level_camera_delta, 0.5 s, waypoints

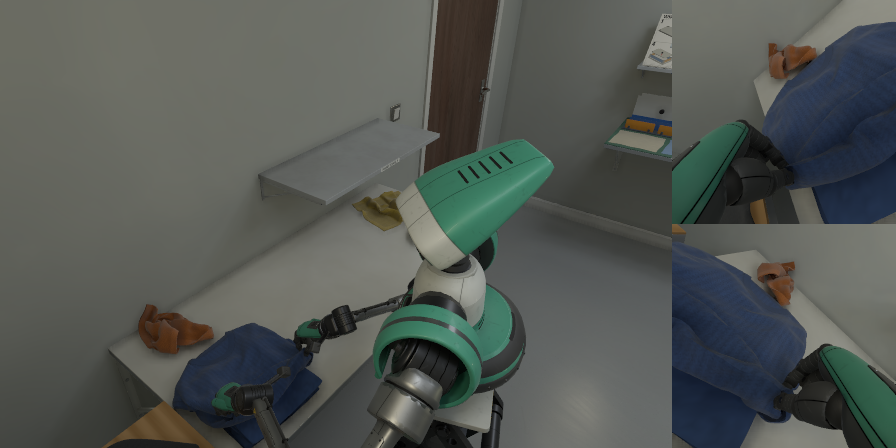R -104 1053 980, -8 100 6, -82 -10 56, 0, tips 16 51 124, 15 69 125, 6 46 63, -10 43 56, -22 42 51. L -273 1053 780, -7 100 7, 73 10 -68, 0, tips 16 -51 123, 15 -66 125, 6 -45 64, -10 -42 56, -22 -42 51. Base. Camera 1170, -1 53 85, 100 2 0

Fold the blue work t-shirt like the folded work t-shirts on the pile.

R521531482499500497500t502520491i504478493m500499500r500500500l501499500 L522531483498500496500t501481491i504522493m500500499r500500500l500500500 B500500500
